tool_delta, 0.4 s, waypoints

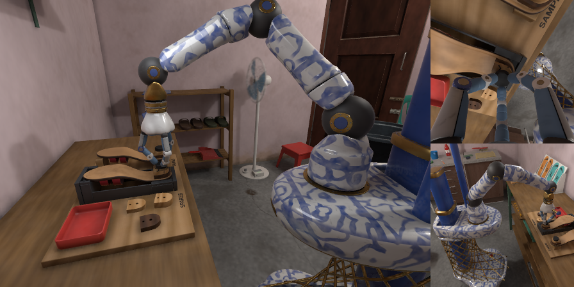R -164 278 600, -1 100 0, 99 1 11, 21, tips 0 -18 144, 17 10 144, -17 8 145. Base. Camera 375, 0 35 94, 100 1 0

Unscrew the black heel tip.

R500500506500500507521t500488502i508504502m492506502 B500500500
